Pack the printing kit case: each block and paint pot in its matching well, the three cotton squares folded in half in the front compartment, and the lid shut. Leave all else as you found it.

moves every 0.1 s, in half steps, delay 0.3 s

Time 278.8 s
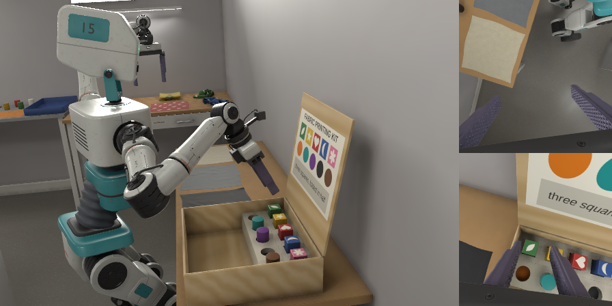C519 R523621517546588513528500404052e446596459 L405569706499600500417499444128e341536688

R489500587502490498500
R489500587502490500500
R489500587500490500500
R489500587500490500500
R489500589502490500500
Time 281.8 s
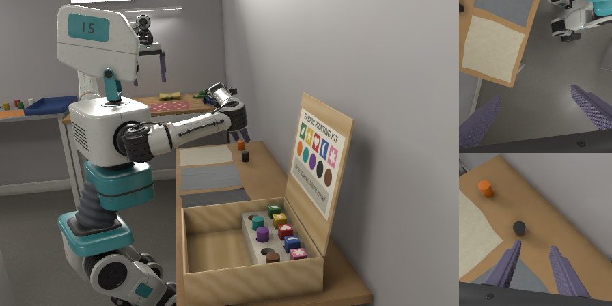C519 R507630666533587536574500433052e496579567 L405569706499600500417500444128e341536688

R508564541
R512568523
R513562513
R511552507500500498500
R508538503
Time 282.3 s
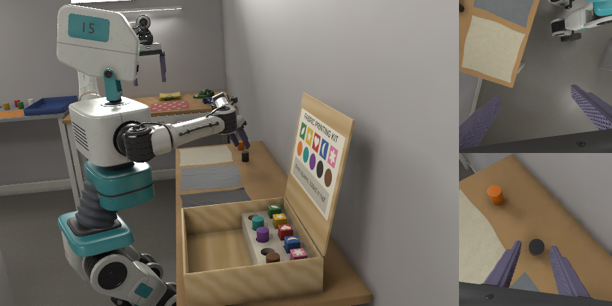C519 R508644680531587538577500436052e490585579 L405569706499600500417500444128e341536688

R504528500
R504516500
R502504500
hold
R500498500500500500494
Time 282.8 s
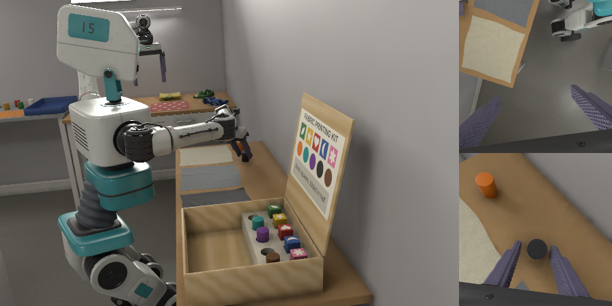C519 R510655681532587538577500436052e489592581 L405569706499600500417500444128e341536688

hold
R500500500
hold
hold
R500500500500500500494
hold
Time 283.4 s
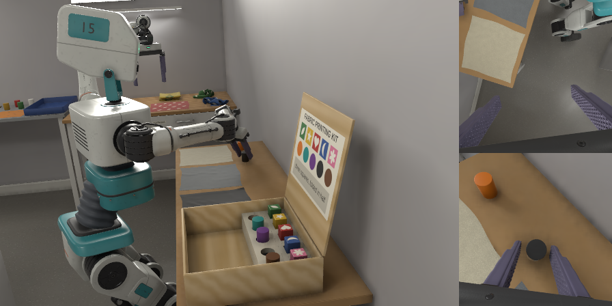C519 R510655682532587538577500436048e489592581 L405569706499600500417499444128e341536688

R500500500500500500494
hold
R500500500500500500494
hold
R500500500500500500494
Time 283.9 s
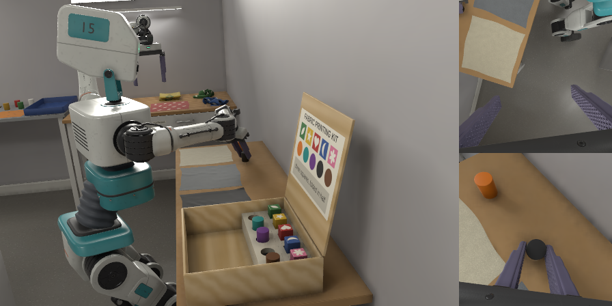C519 R510655682532587538577500436034e489592581 L405569706499600500417499444128e341536688

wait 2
R500488500
R498472498
R499456494
R499448490
R499444472500506500500
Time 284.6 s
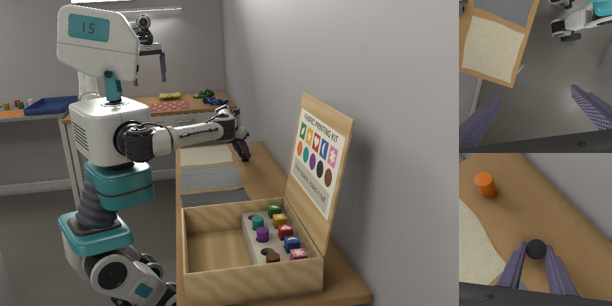C519 R510654682532587538577500436033e489591581 L405569706499600500417499444128e341536688

R499444454500512500500
R498452436500514500500e529466449
R500460424500512502500e532466439
R502468418498510502500
R502472416498510502500
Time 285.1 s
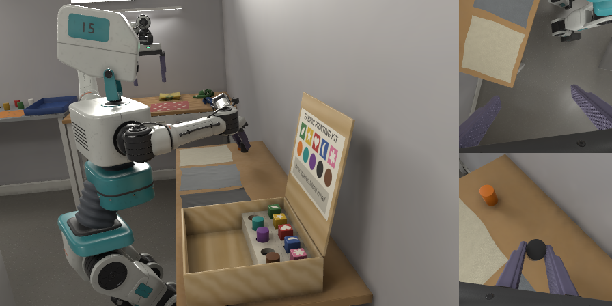C519 R509639674535586537573500432033e494582572 L405569706499600500417499444128e341536688

R502478416498510500500
R503480414498510500500
R503482414498510502500
R503482414500508502500
R503486412500508502500
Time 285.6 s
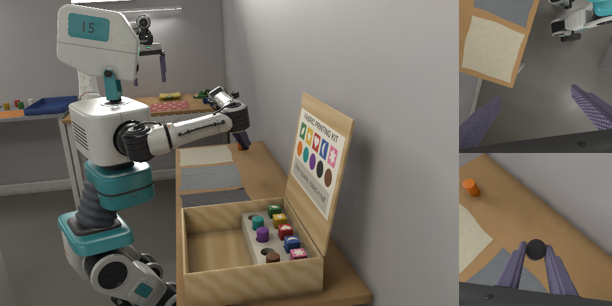C519 R510631651538586533566500425033e502577553 L405569706499600500417499444128e341536688

R503488412498508500500
R503488414498508500500
R503488414498508502500
R503490412498508502500
R503492412500508500500
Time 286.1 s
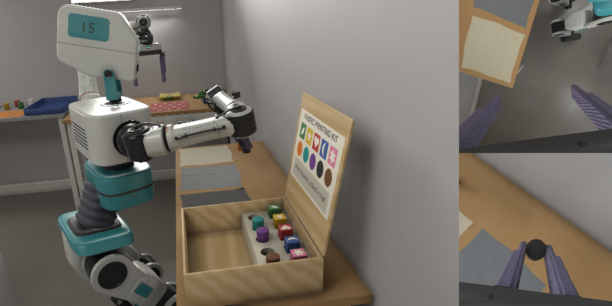C519 R510626627540586530560500420033e504576533 L405569706500600500417499444128e341536688

R503492412500508500500e482496418
R503492412498508502500
R505492414498508502500
R505494414500508500500
R503496412500508500500
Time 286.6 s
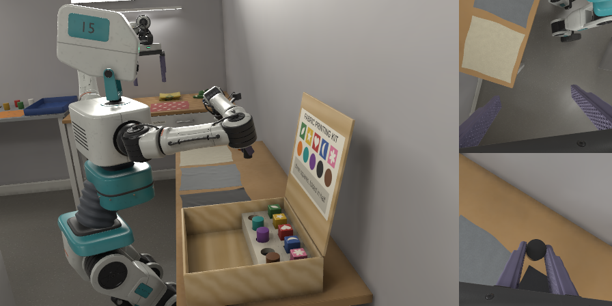C519 R511624602542586527554500416033e500576510 L405569706500600500417499444128e341536688

R503496412498508500500
R505496414498510500500
R505496414498510500500
R505498412498508502500
R505498412500508502500
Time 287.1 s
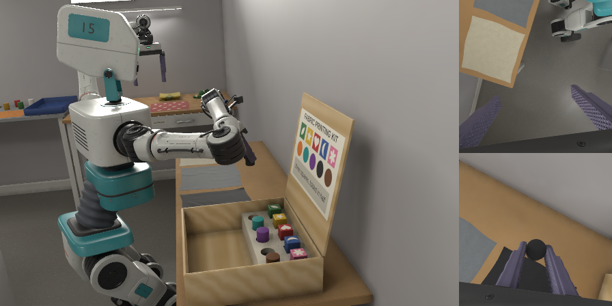C519 R512622580544586525548500412033e492580491 L405569706500600500417499444128e341536688

R505498412500510500500
R505498412498510500500
R505498412498510500500
R505498412500508500500e420532460
R505498412500508500500e423538466
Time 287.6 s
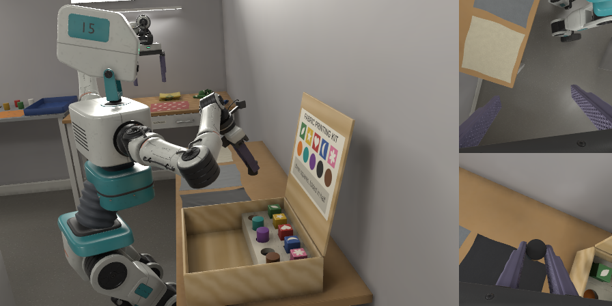C519 R513622556546587521541501409033e473586471 L405569706499600500417499444128e341536688

R505498414500510500500
R505500412498510500500
R505498412498508500500
R505498412498508500500
R505498412500510500500e442524494
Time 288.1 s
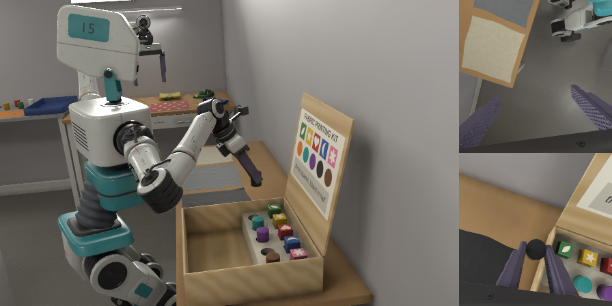C519 R514621529547587517532501405033e447596459 L405569706499600500417499444128e341536688

R505500412500510500500e452524499
R505500412498510500500e456518500
R505500412498510500500e460512500
R505498414500510500500e466512501
R505498412500510500500e472510501
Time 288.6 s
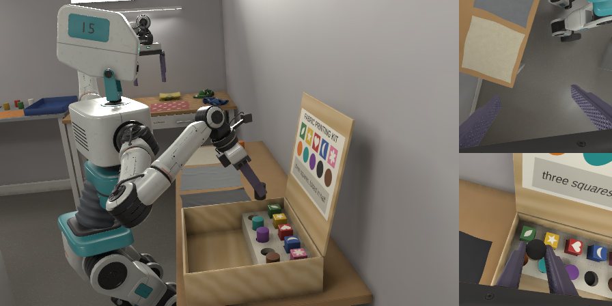C519 R516621505548587512524500403033e431603457 L405569706499600500417499444128e341536688

R503502412498510500500e472506501
R502514416498508500500e474510503
R502528424498506500500e473514505
R502544444498504500500e471518507
R501554468498504500500
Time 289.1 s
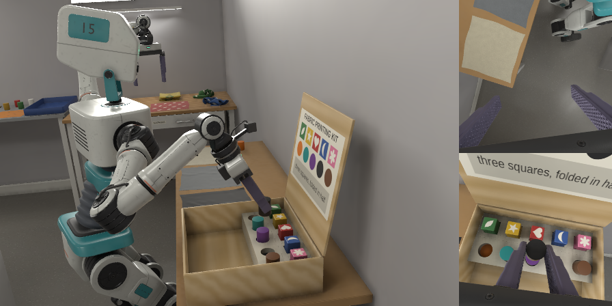C519 R516621483549587509516501401033e424605458 L405569706500600500417499444128e341537688

R501552486
R500544496
R498534500
R498522502
R500510502
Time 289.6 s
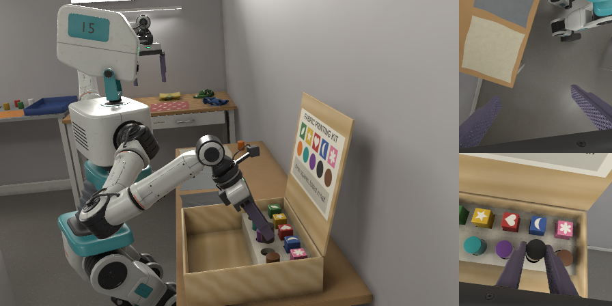C519 R517633470549587506512500401033e417609459 L405569706499600500417499444128e341536688

hold
hold
hold
hold
R498502498
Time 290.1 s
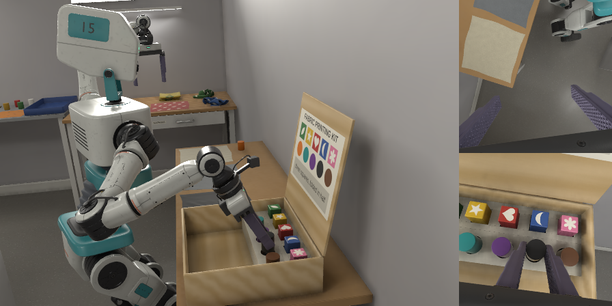C519 R517638470549587506512499401033e415610460 L405569706500600500417499444128e341536688

R498506498
R498510500e498512504
R500510500
R500508500
R500510500
R500510502
R500510500
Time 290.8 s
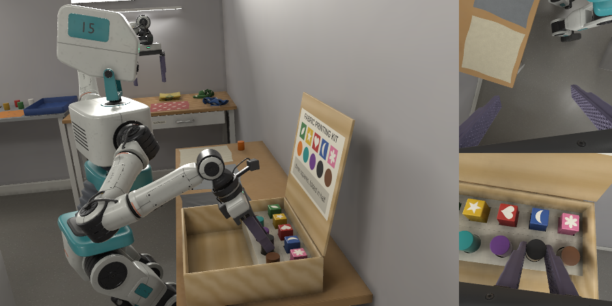C519 R517640470549587506512499401033e415612461 L405569706499600500417499444128e341536688

R500510500
R500508500
hold
hold
hold
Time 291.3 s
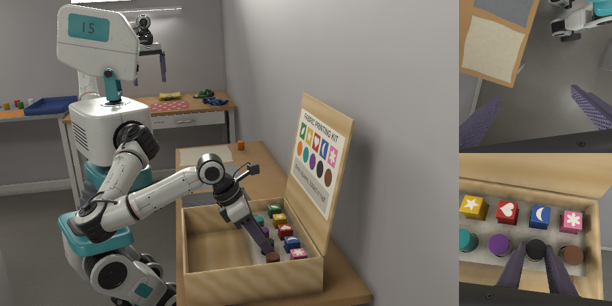C519 R517643470549587506512499401033e414612461 L405569706499600500417499444128e341536688

R500500500500500500510
R500500500500500500507
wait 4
R500496500
R500486500
R500478500
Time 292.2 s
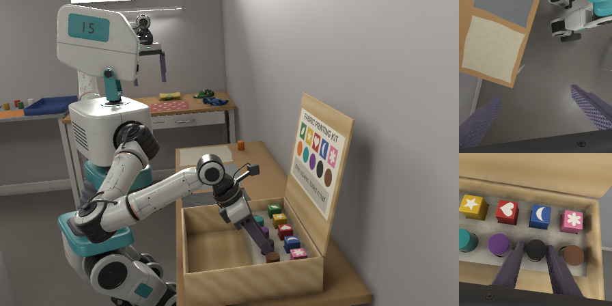C519 R517643470549587506512499401040e414612461 L405569706499600500417499444128e341536688

R500470500
R500462500
R500458500e517490494
R500466500e515494495
Re508498499
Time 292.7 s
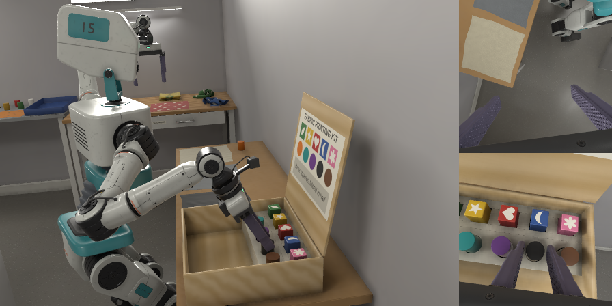C519 R516636470549587506512499401040e415610460 L405569706499600500417499444128e341536688

hold
R500500500
hold
R500496504500500500503 L506500501500496500497
R501490510 L520502500500492498500e513506509
R502482516500500500504 L534506501498486496493e522510516
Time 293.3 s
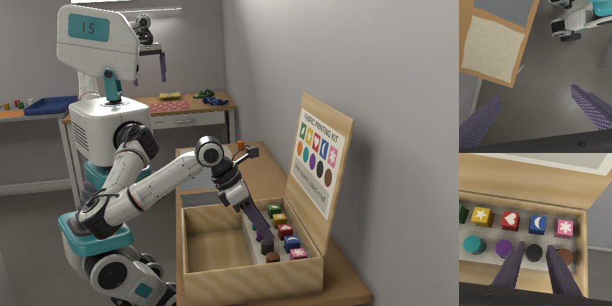C519 R516632470549587506512500401040e417609459 L405569706499600500417499444128e341536688

R504476521 L542508504497482494500e527510515
R503474526500500500505 L550510503497478492494e531510515
R503470530 L558514502499474492500e533510515
R504472537500500500504 L562518502499472492494
R503480547 L564520504497472492500
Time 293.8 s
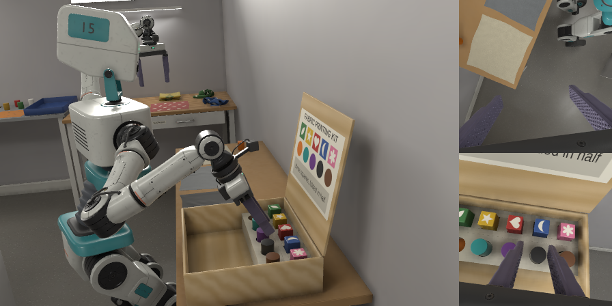C519 R517627474549587506512499401047e421607458 L413570706503600499425501434115e347538692

R501488552500500502500 L564522504497472490495
R498494556 L564524504497472490500
R498496558502500504500 L562528504499472492494
R498498558e534490499 L560530504499472492500
R498500558500502504500e538492500 L560532506497472490494
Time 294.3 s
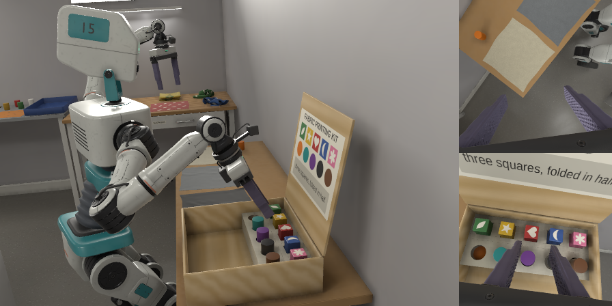C519 R518622484549587505512499401051e426604457 L428575707510599498443504418104e354539693

R496500558 L560534506497472490500e527518515
R496498558500500504500 L560536506497472490494e528524517
R496498558 L560538506497472490500
R498498558502500502500 L558538506499472490494
R496500558502500504500 L558540506499472492500
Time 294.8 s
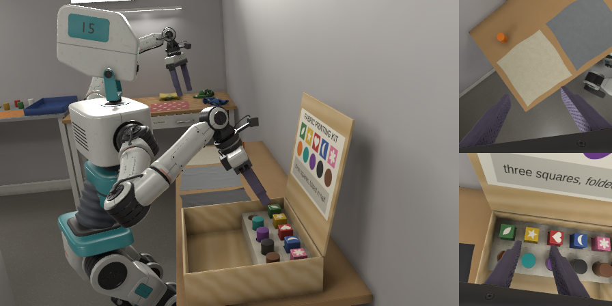C519 R517621500547588504511499401051e435600457 L445584708519598500468506406092e362540694

R496500558 L558542506497472492494
R496500558500500502500 L558544508497472490500
R496500558500502504500 L556544508499472490494
R496500558 L556544506499474490500
R496500558 L556544508497472490494
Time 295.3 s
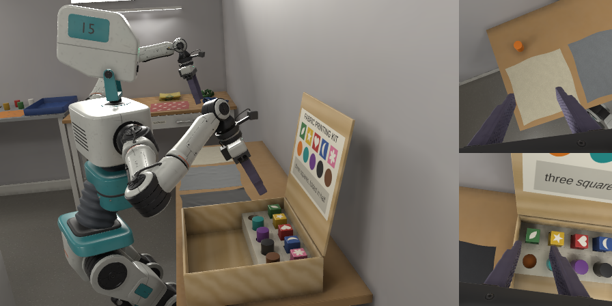C519 R516621517544590504511500401051e448595459 L462595710526596504495505400074e371543696

R494500558502500502500 L554546507497472492500
R494500558502500504500 L554548507499472492495e538522502
R496500558500500504500 L556548508499472490500
R496500558 L555552512501474490500e540526500
R494500556500500502500 L555560514503474490500e544534500
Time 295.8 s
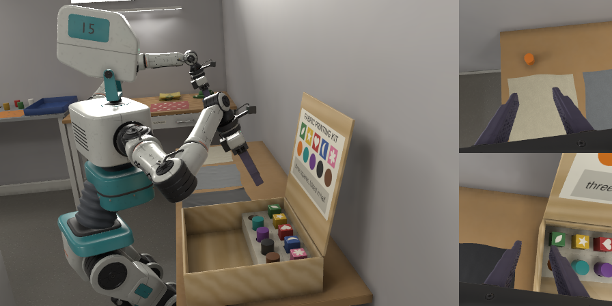C519 R515621533542591504509500400051e463589465 L477607712532594509522502402062e381546695

R495500552 L553564515505476492500
R495500548502500502500 L548564519505478492500
R496500542 L540562518505480492497e539532494
R496500538500500502500 L535556516505482494500e535534493
R499500532 L529546513503486494500e531530495
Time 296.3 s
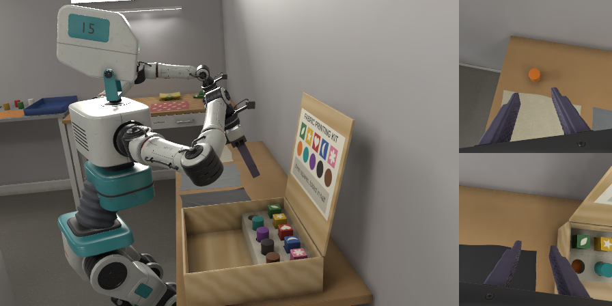C519 R513621550539592503509500400051e481584478 L493625716536591520548500412057e396556694

R497500526500500502500 L523536510503490494500e522528498
R498500518 L513524507502492496500e512526501
R499500508e502492502 L506510503
hold
hold
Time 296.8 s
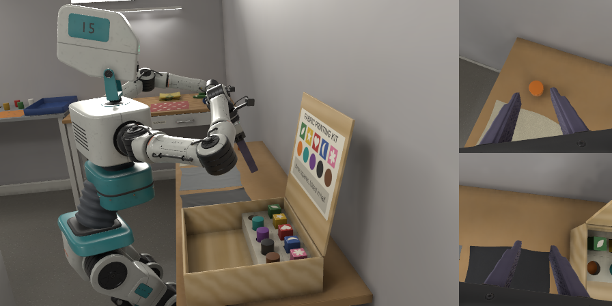C519 R512621558538593503509500400051e487582485 L501637719537589527559500419054e403564693

hold
L504512502
L508524505500500500497
L511536507
L513542509
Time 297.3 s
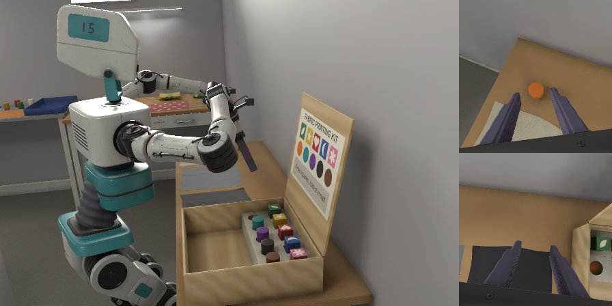C519 R512621559537593503509500400051e487581485 L502639720538588528561500420054e404566693

L513548511
L513546511
L511538507
L510526505
L506512503
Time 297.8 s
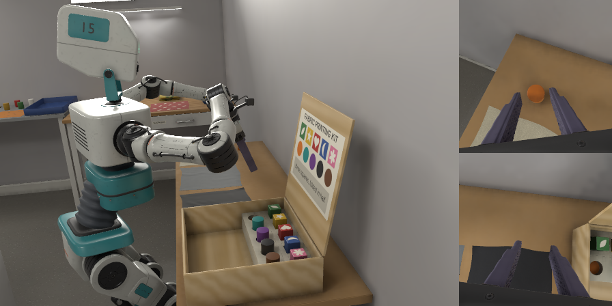C519 R512621559537593503509500400051e487581485 L505649722537588528561500420051e407572692

hold
hold
L500500500500500500494
hold
hold
hold
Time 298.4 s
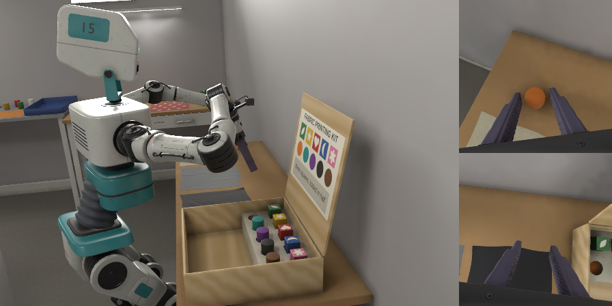C519 R512621559537593503509500400051e487581485 L507655723538588528560500420051e410577691

hold
L498500500500500500494
hold
L500500502500500500494
hold
L500500500500500500494
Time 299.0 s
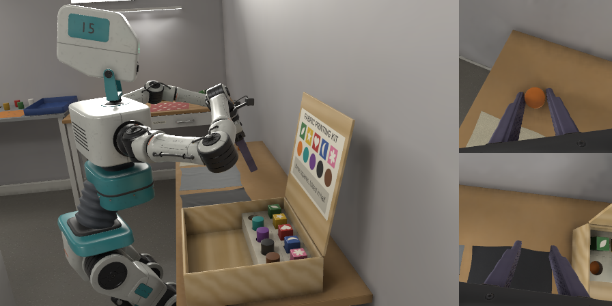C519 R512621559537593503509500400051e487581485 L507655723538588528560500420039e410577691

hold
hold
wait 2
L500484498
L500466498
L498450496
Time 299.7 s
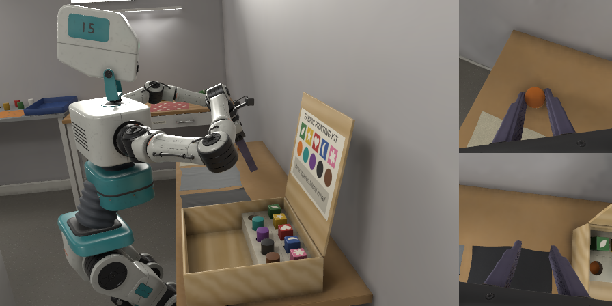C519 R512621559537593503509500400051e487581485 L507655723538588528560500420033e410577691

L493444491500498500500
L484438482500492500500
L477434470500488502500
L470440457500486502500
L467448448500486500500
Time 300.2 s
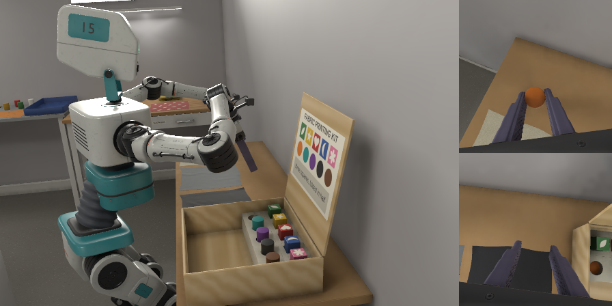C519 R512621559537593503509500400051e487581485 L506644721537588529562500421033e407568692

L464458442500488500500e475444489
L460464438498488502500
L458470435498490502500
L458474435500490502500
L459480431500490502500
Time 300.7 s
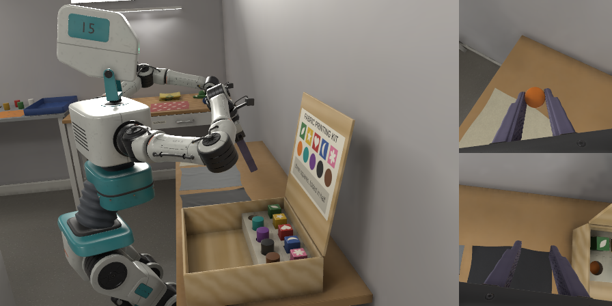C519 R512621559537593503509500400051e487581485 L498630710534588534570500429033e401556690

L459482430500492502500
L457486429498492500500
L457488429498492500500
L459492431500492502500e494468477
L460494434500494502500e497470474
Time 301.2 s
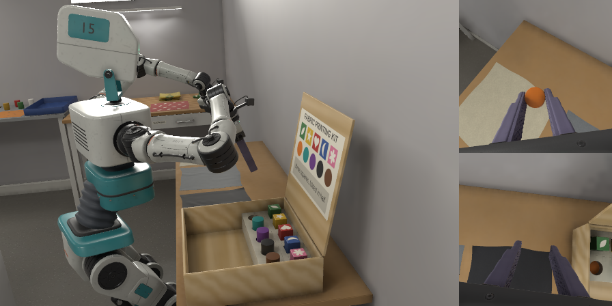C519 R512621559537593503509500400051e487581485 L486623691530588537577501436033e396545687

L464496440500494502500e496476478
L469498449e498482482
L476498459498496500500
L481500468
L490500483
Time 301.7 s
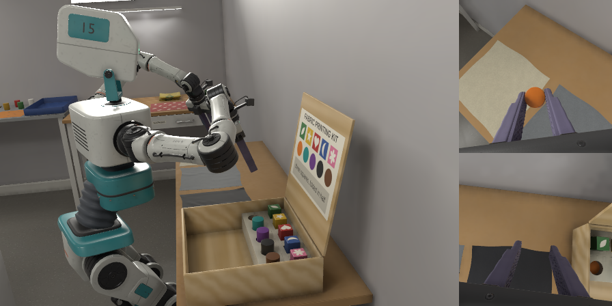C519 R512621559537593503509500400051e487581485 L475621673528588538581500441033e394537681

L498500496500500502500
L500500500
hold
hold
B500500495
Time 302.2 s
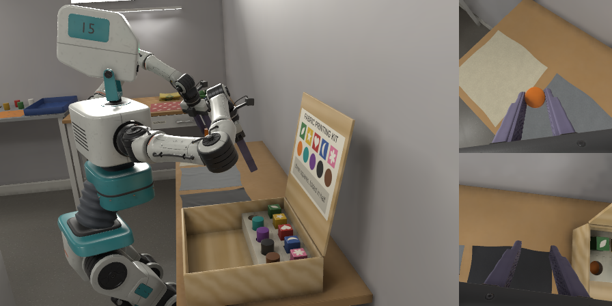C519 R512621559537593503509500400051e487581485 L471621666527588538582500443033e393535678

B500500486
B500500476
R500500498 L502500498 B500500466
B500500457
B500500449
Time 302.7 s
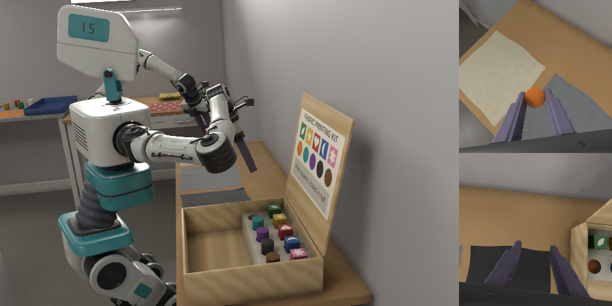C519 R512621557537593502507500400051e486581483 L472621664527589538581500441033e395535678

B500500442
R500500498500502500500 B500500436
L500500498 B500500431
B500500426
R498500500 B500500423
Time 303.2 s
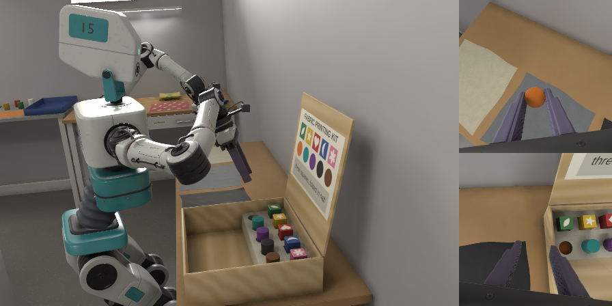C519 R505621531537593495487500401051e462581462 L488621645534589532568500426033e418535673

B500500422
L500498500 B500500422
R500500500 B500500422
B500500425
B500500429
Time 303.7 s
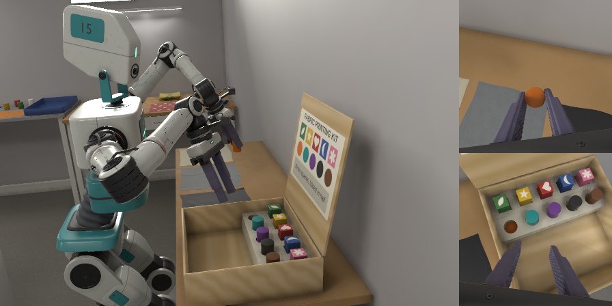C519 R489621501535593485461500408051e433581447 L502621615541589522546501411033e440535661

L500500500 B500500433
B500500439
B500500446
B500500454
R502500500 L500500502 B500500462
